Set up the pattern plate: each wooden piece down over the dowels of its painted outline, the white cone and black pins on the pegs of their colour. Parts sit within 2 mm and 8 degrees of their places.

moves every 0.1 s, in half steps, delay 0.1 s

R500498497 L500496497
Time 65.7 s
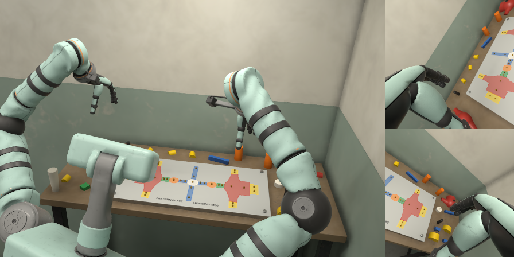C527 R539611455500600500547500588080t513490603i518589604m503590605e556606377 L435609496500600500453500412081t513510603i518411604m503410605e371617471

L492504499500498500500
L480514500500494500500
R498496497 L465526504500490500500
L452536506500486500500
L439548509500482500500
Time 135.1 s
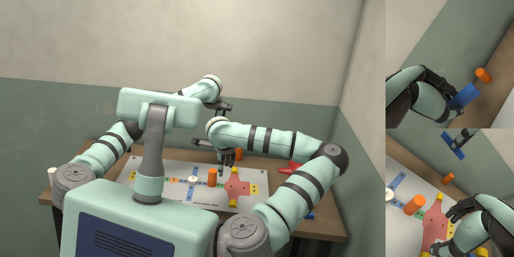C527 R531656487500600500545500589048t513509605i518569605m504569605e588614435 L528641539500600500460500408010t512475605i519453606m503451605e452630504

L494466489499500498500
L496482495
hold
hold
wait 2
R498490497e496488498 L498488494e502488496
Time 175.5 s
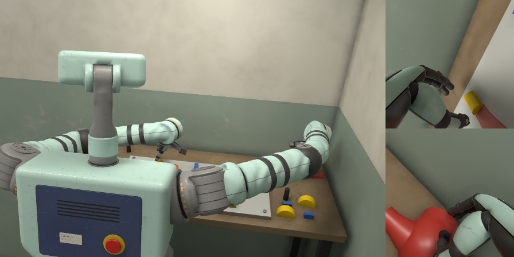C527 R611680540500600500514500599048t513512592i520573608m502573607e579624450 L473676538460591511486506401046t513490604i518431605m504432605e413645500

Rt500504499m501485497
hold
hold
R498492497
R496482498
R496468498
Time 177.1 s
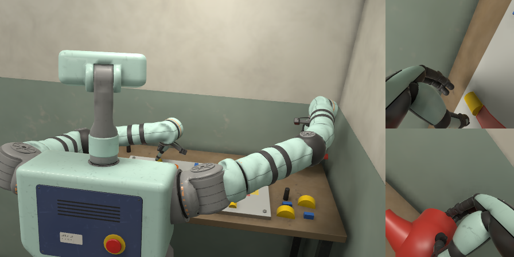C527 R611658540500600500514500599047t514510594i521570609m502569606e579614449 L474676538460591511486506401046t513490604i518431605m504432605e413645500

hold
B497502500
B487509500
B475518499
B464525498
B458528498
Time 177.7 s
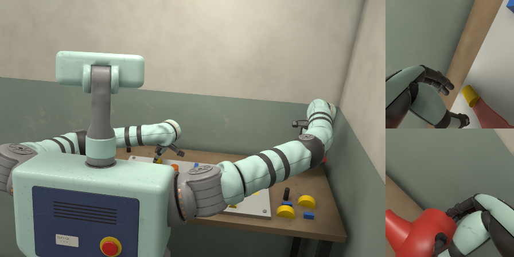C527 R605659534500600500514500599047t514510594i521570609m502569606e571613438 L468676532460591511485505401046t513490604i518431605m504432605e405645491

B458529499
B462527499
B471520499
B483512499
hold
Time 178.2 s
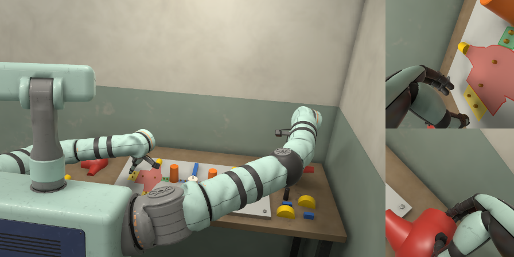C527 R588657513500600501514499599047t514510594i521570609m502569606e556615424 L451675512460591512485506401046t513490604i518431605m504432605e392645475

hold
hold
hold
hold
hold
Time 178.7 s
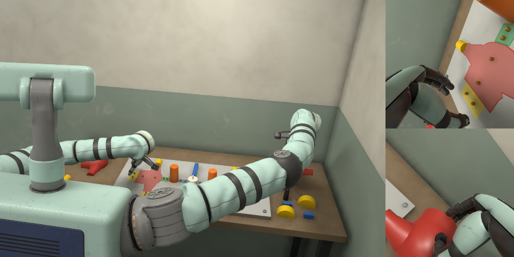C527 R589658514500600500515500599047t514510594i521570609m502569606e556614423 L452676513460591511485506401046t513490604i518431605m504432605e391645475

hold
hold
hold
hold
Li500499500
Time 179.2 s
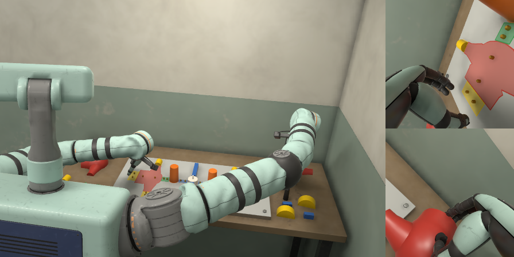C527 R589658514500600500515500599047t514510594i521570609m502569606e556614423 L452676513460591511485506401046t513490604i518431605m504432605e391645475

Lt500504501i499495501m500507498
Lt500511501i497488501m500520486
Lt500517499i495483499m501528470
Lt500516498i496486497m502523462
hold
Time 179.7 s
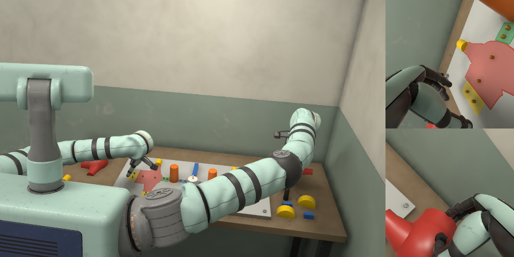C527 R589658513500600500515500599047t514510594i521570609m502569606e556614423 L452676513460591511485506401054t513503605i514416605m504457583e391645475

Li499497499
Lm500500495
Lm500500498
R495494496500502500500 L492496499500500497500t500496501i500510501
R492496496500504500500 L482496499498500494500t500490501i500512501
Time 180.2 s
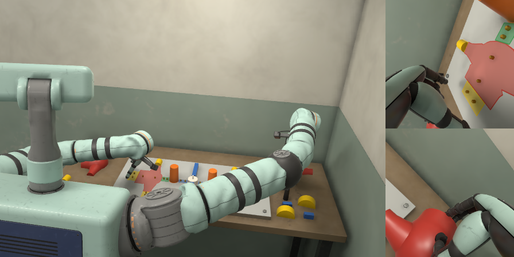C527 R589658513500600500515500599047t514510594i521570609m502569606e556614423 L452676513460591511485506401060t512510603i513411604m505463562e390645476

R489496496500508500500 L467496500497500490500t500487501i500511501
R486496495500512500500 L454494505498502484500t500487500i500510500
R482498493500516500500 L442494516496502478500t500489500i500506500
R476498491500522500500 L432496526493502475500t500495500i500505500
R472500489498530501500 L426496531492502473500t500498500
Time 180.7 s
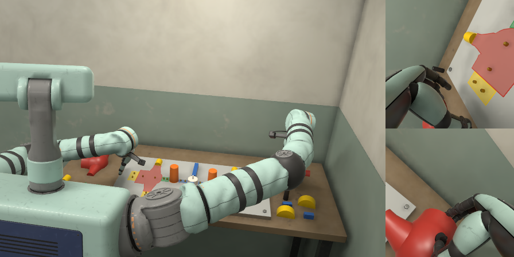C527 R586659513500600500526500596047t514510594i521570609m502569606e558611419 L441676515475596509484505401034t513493604i513428605m505464562e372648477

R467502490498534501500 L424496532494500472500t501491500i501510500m500500499
R467502490497534500500 L423496528494500472500t500498500i500502500m500500501
R467504490498536501500 L423496518494502472500t500493499i500508499m500500499
R467504490498536501500 L422496506494502472500t500502500i500497500m500500501
R464502489498536501500 L420498493491502472500i500497500
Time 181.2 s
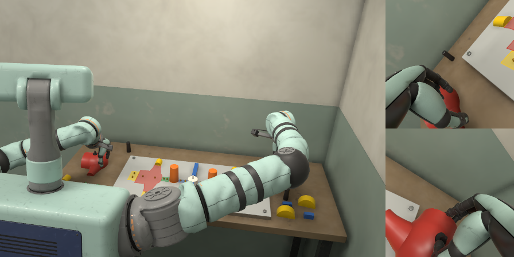C527 R577661510499600499556501583047t514510594i521570609m502569606e558608417 L421675523502600503484503401024t513487604i513436605m505464562e346652470

R464502489497536502500 L417498480491502472500
R467502490497536502500 L416496468494502472500
R467504490500536503500 L417498463494502472500
R466504488500536503500 L417502463491502472500
R467504490498536501500 L426506468492502473500
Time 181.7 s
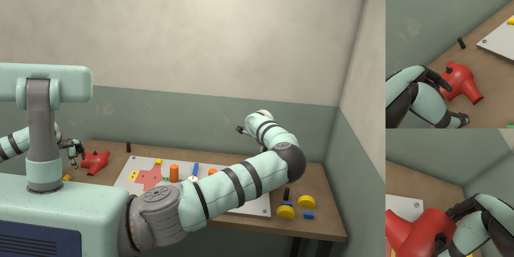C527 R569663508497600499581503558047t514510594i521570609m502569606e556607420 L399675516529596496482502402029t513489605i513432605m505464563e319653451

R467502493498536501500e481492532 L441510479494502479500
R467504490498536501500e482490529 L459514489495500484500
R467504490500536503500 L478518494496500488500
R470504490500536503500 L490514497
R470504490498536501500 L496506498499500498500
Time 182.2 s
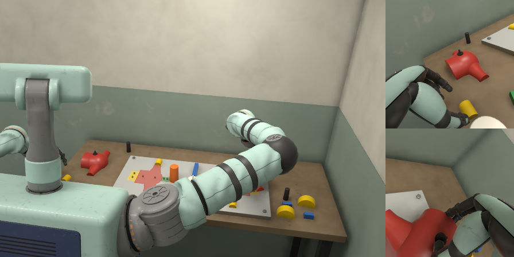C527 R559665505495600500596505527047t514510594i521570609m502569606e552605427 L388679512544589492481500402029t513489605i513432605m505464563e312655440

R467504490498536501500
R467504490500534503500
R470504490500532503500 L500496497
R476502491498528501500
R484502492500520500500
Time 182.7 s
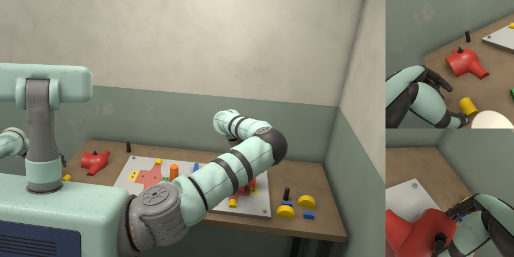C527 R551668503494600501600506494047t514510594i521570609m502569606e547603433 L387679512545589492482500402029t513489605i513432605m505464563e312655440

R491506494501512502500
R495506496
R498502497498502501500
hold
hold
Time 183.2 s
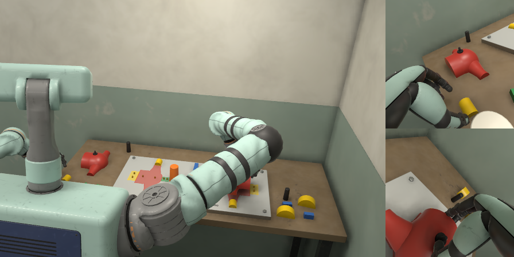C527 R549670503493600501599507486047t514510594i521570609m502569606e546604435 L387679512545589492482500402029t513489605i513432605m505464563e312655440

hold
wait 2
R503496498 L503498498
hold
hold
R500494497
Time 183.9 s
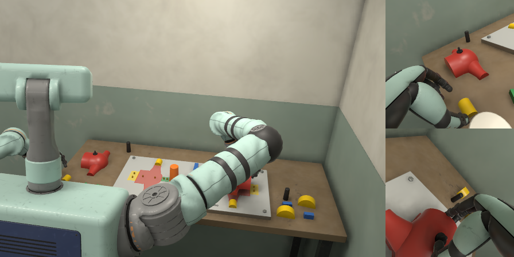C527 R550670503493600501599507486047t514510594i521570609m502569606e546604435 L388680512545589492482500402029t513489605i513432605m505464563e312655440

R500494497502500499500
R499496496
R499498496504500499500
R499500496504498499500
R499506496503498498500
R502508496503500498500
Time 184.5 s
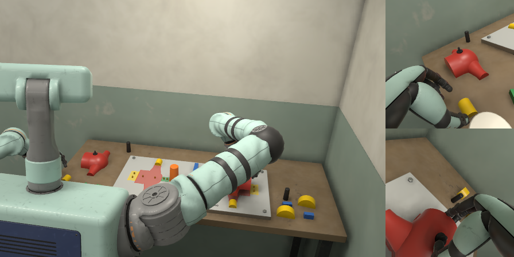C527 R550670502494600504599506487047t514510594i521570609m502569606e547604434 L388680511545589492482500402029t513489605i513432605m505464563e312655440

R500508497
R499508496
R499508496
R499506498
R499504498
